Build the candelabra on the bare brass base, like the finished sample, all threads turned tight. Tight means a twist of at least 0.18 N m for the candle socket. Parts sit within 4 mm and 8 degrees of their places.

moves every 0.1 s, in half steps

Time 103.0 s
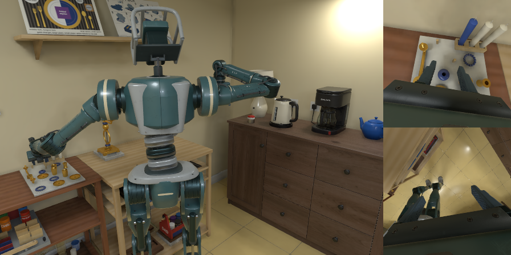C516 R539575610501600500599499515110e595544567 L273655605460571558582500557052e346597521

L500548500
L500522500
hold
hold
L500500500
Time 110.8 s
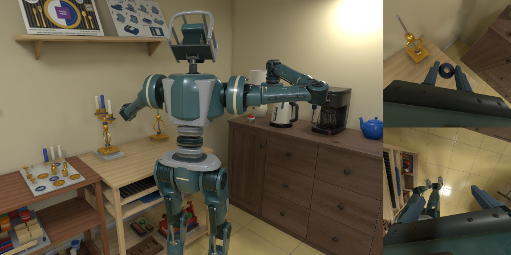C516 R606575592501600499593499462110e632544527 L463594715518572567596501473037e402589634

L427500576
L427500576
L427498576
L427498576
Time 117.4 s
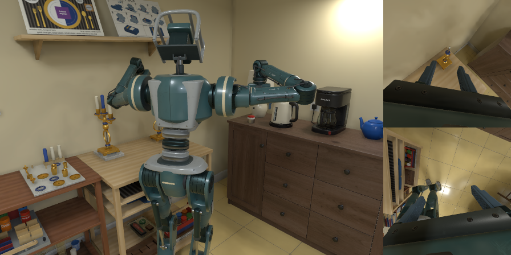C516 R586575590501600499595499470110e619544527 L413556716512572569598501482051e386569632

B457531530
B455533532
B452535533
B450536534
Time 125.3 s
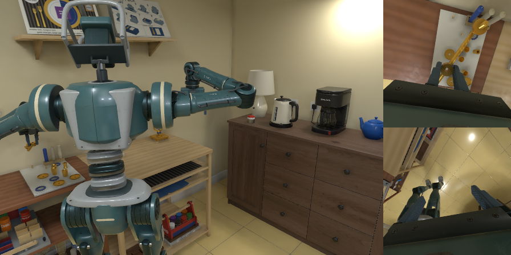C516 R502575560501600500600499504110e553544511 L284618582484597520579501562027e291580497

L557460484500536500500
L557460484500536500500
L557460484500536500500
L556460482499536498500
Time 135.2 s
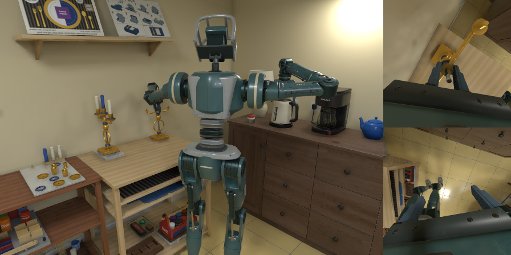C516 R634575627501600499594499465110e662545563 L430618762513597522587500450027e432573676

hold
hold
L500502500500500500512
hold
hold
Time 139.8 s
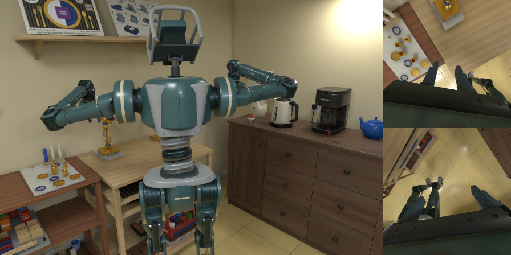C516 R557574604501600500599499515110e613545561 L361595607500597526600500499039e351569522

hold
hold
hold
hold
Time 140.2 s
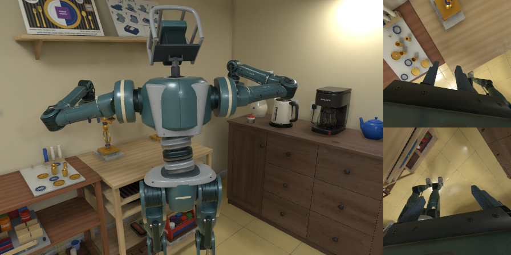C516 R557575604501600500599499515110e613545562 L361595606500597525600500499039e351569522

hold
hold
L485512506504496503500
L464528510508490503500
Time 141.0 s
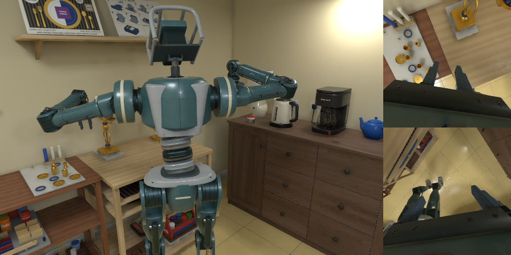C516 R557575604501600500599499515110e613545561 L344607610491592537599503515039e351569516

L407566526523474509500e512542494
L407566526523474509500
L409568525524474508500
L409568525524472508500
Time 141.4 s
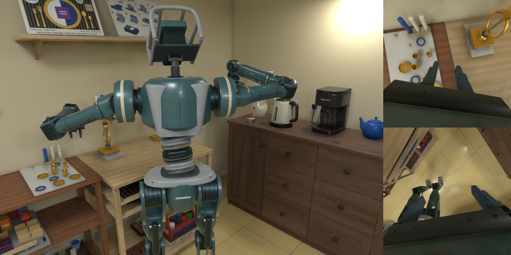C516 R557575604501600500599499515110e613545561 L325621615478585549594504534039e354578515

L411568524522472507500
L414570525522474507500
L423580522520478508500
L435588518516482505500
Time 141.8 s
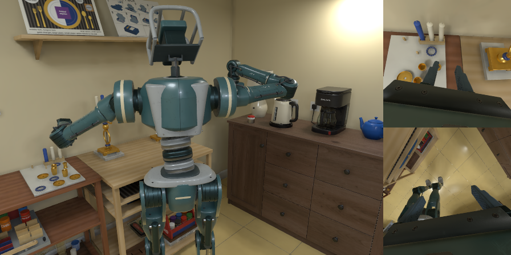C516 R557575604501600500599499515110e613545561 L307637619465575555586502551039e359589522

L456594514512486505500
L474594511508490503500
L488576506
L496550505
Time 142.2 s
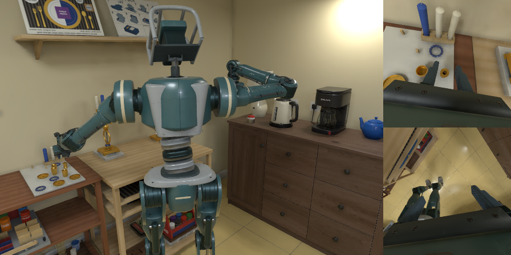C516 R557575604501600500599499515110e613545561 L300654621460572557582500557039e365597532

L501526502501500502500
hold
hold
hold
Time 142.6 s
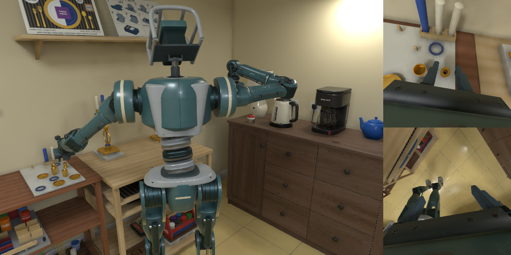C516 R557575604501600500599499515110e613545561 L300659621459571557582501557039e366598533

hold
hold
L499498503
hold
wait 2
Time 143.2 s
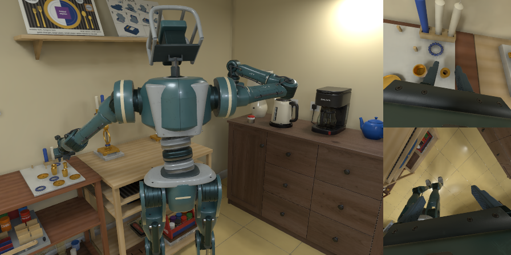C516 R557575604501600500599499515110e613545561 L299659622459571557582501557039e366598534

L500512500
L500526500
L500536500
L500538500
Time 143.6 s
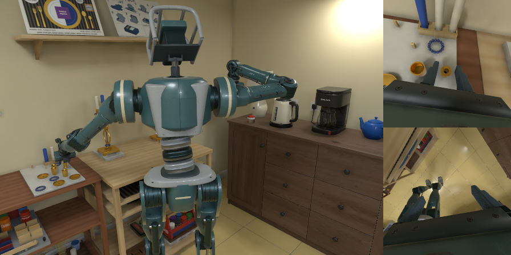C516 R557575604501600500599499515110e613545561 L299664622459571557582501557039e368598536

L500532500
L502522499
L500512500
hold
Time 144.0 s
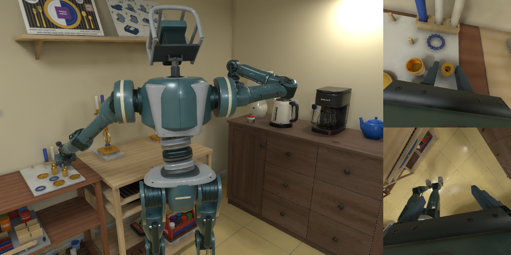C516 R557575604501600500599499515110e613545561 L299668622459571557582501557039e369599540

hold
hold
L500498500500500500474
hold
hold
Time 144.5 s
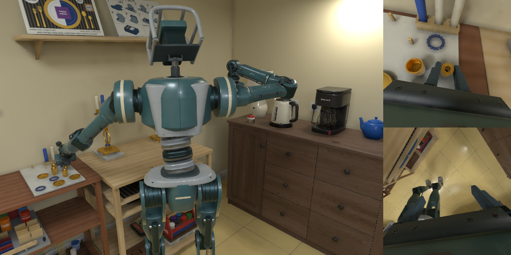C516 R557575604501600500599499515110e613545561 L300668622459571557582501557026e369599540

hold
hold
hold
L500490500
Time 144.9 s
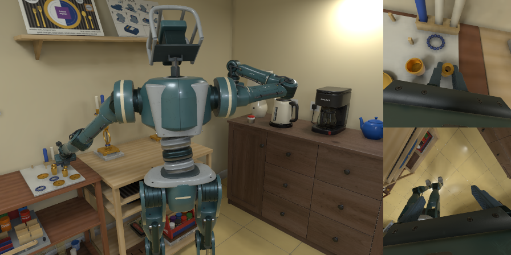C516 R557575604501600500599499515110e613545561 L300668622459571557582501557023e369599540

L500472500
L500446500
L500420500
L500402500e474480455
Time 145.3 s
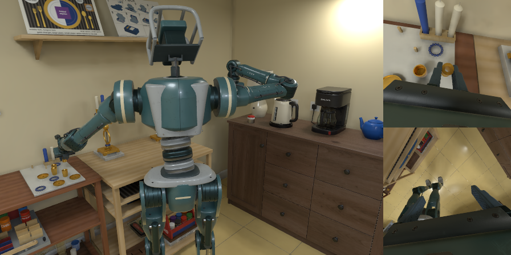C516 R557574604501600500599499515110e613545561 L299655622459571557582501558023e366597533

L503394501
L513394504500502500500
L530398509500504500500
L550410517500508500500
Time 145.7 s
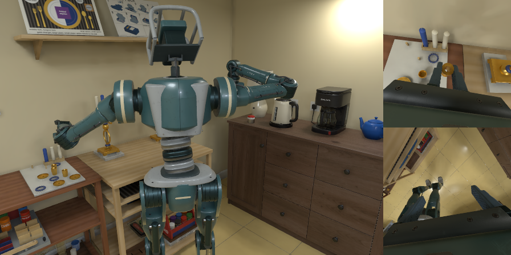C516 R557575604501600500599499515110e613545561 L303636623460571558582501557023e360591525

L568422523500510500500
L582436527500512500500
L592450529499514498500
L597458530501516497500
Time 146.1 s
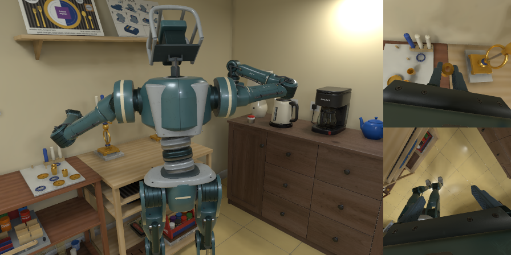C516 R557575604501600500599499515110e613545561 L322620629466571561588501548023e358588522

L598458532502516499500
L598460532500514500500
L598460532500514500500
L598460532500516500500
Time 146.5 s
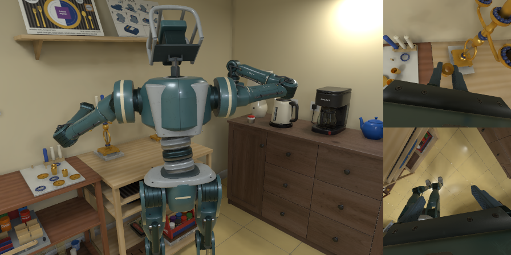C516 R557575604501600500599499515110e613545561 L343612636472571565592501539023e359589526

L598458532500516500500
L597458530500514500500
L599460530500514500500
L598460532500514500500
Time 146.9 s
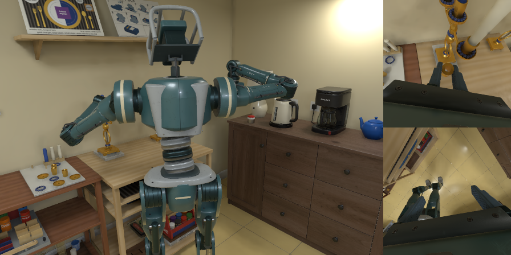C516 R557575604501600500599499515110e613545561 L364603642479571567596501529023e362591535

L598458532500516500500
L595458531502516499500
L591462527501514497500
L577470523499510498500
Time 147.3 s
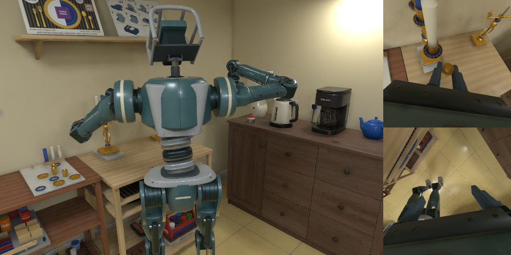C516 R557575604501600500599499515110e613545561 L381596648486571569598501520023e367592547

L556478516500508500500e524504542
L532486510500506500500
hold
hold
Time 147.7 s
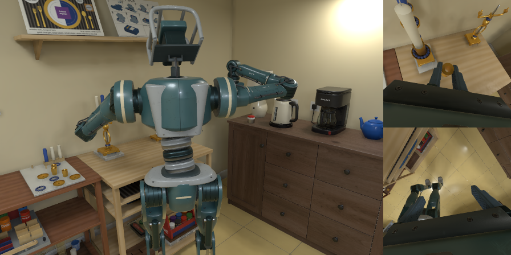C516 R557574604501600500599499515110e613545562 L389592651489571569599501515023e370592553

L500500500
hold
B503499496
B510498485
B520496469
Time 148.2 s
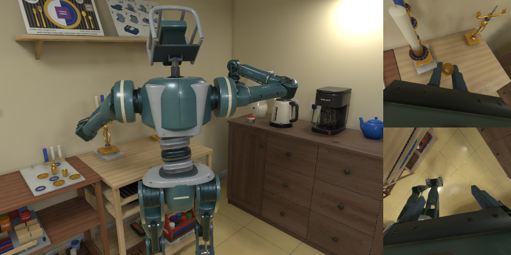C516 R558574604501600500599499513110e614545561 L392592653490571570599500514023e371592557

B530493453
B539491441
B544490433
B545489430
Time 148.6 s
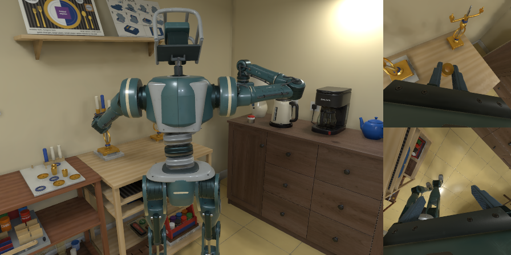C516 R573574606501600500600499497110e621545555 L417592683501571570600500497023e380592590

B544489431
B540490436
B534492446
B526494459
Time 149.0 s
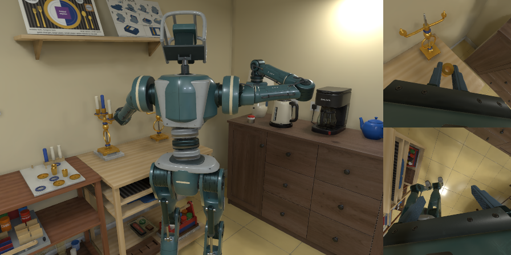C516 R589575606501600500598499480110e627545546 L448593708513571569598501480023e398592626

B516496475
hold
hold
hold
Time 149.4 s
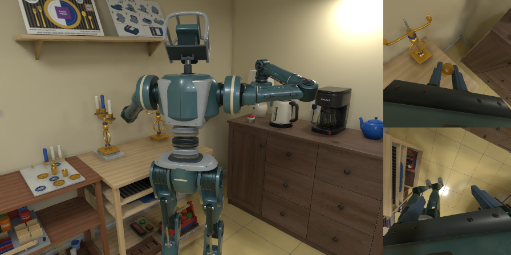C516 R595575605501600500597499474110e629545544 L460592715518571568597501474023e404592634

hold
hold
hold
hold
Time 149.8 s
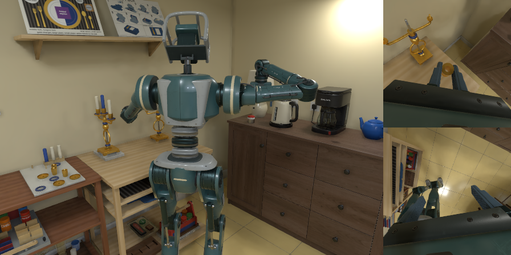C516 R595575605501600499597499474110e629545544 L460593715518571568597501474023e403592634

L485500515
L470500534
L450498555
L438498571
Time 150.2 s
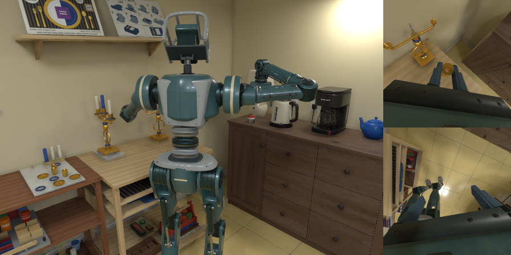C516 R595575605501600500597499474110e629545544 L454592722518571568597500474023e402590635

L427498581
L425498585
L425498585501500502500
L429500584
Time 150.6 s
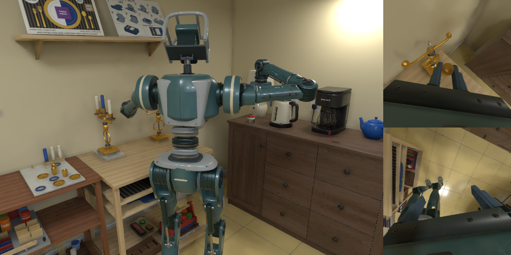C516 R595575605501600500597499474110e629545544 L438592739518572568597500474023e403584639

L438502584
L453504583
L480508578
L502514569
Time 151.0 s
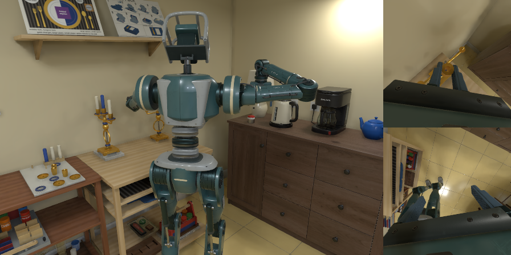C516 R594574605501600500597499474110e629545544 L428593757518572567597500474023e412575648

L512520548
L511524526
L506516511
L502506504
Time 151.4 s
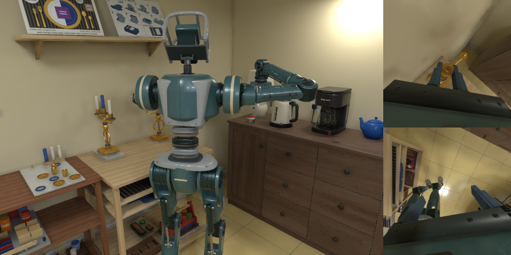C516 R595575605501600500597499474110e629545544 L430598764517571568597501474023e419570652

hold
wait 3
L499500498
hold
L499500498
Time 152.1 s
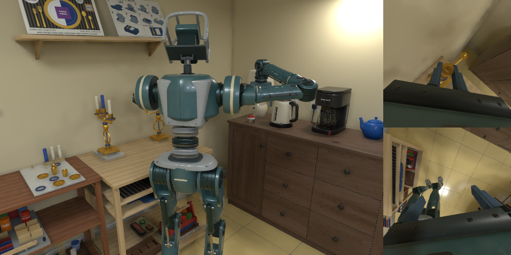C516 R595575605501600500597499474110e629545544 L430598764517571568597501474023e419571652

hold
hold
L500508500
L501518502
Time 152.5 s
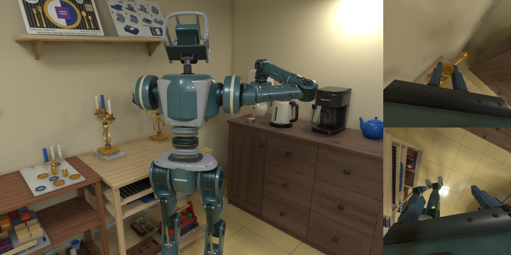C516 R595575605501600500597499474110e629545544 L430599763517571568597501474023e419571652

L501530502
L500538500
L499544498
L500542500
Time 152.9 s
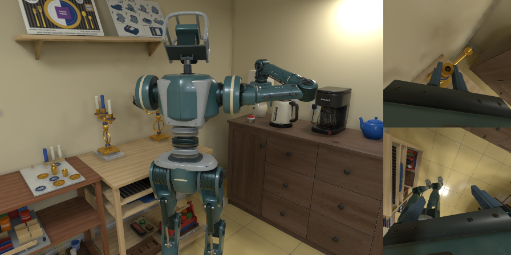C516 R595575605501600500597499474110e629545544 L430606764517571568597501474023e420574651

L500534500
L502524499
L502512499
L500504500
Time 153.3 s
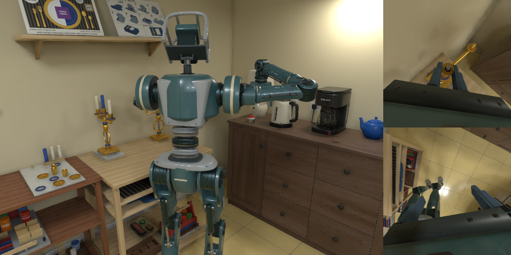C516 R595575605501600500597499474110e629545544 L430611764517571568597501474023e420575651

hold
hold
L500502500500500500515
hold
hold
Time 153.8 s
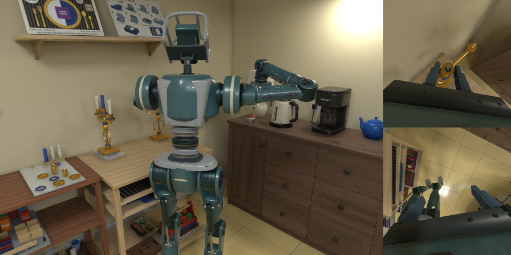C516 R595575605501600500597499474110e629545544 L430612763517571568597501474034e421575651

hold
L498492492
L493482479
L489468461e455534469
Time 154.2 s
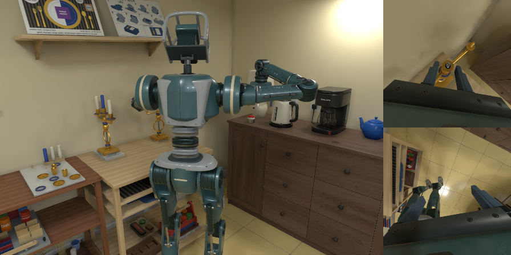C516 R595575605501600499597499474110e629545544 L429609761517571568597501474038e417577649

L486452447
L487436448
L489420458
L494406476
